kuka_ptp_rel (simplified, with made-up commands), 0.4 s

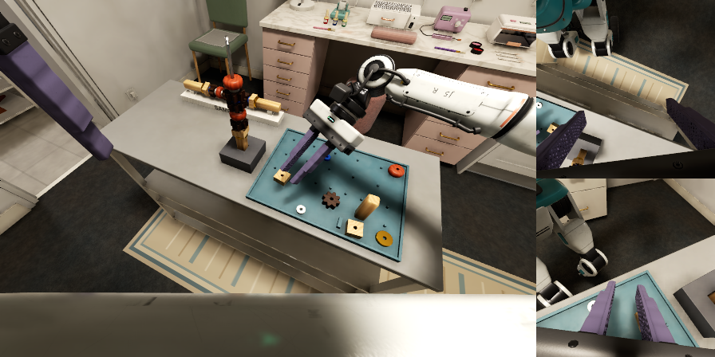R joints 79 37 -86 86 -58 76 -79, 431 -56 863, -34 58 -74, 86 51 1, 33. L joints 144 63 -105 122 128 -106 67, 300 270 1084, 0 0 -100, -11 99 0, 128. Torso joints 300. Camera 142 0 1258, 57 0 -82, 0 -100 0

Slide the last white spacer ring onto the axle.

R: PTP_REL {A1 -4.31, A2 -1.12, A3 -1.84, A4 -1.92, A5 -1.95, A6 6.30, A7 -14.27}
R: GRIP(32.4)
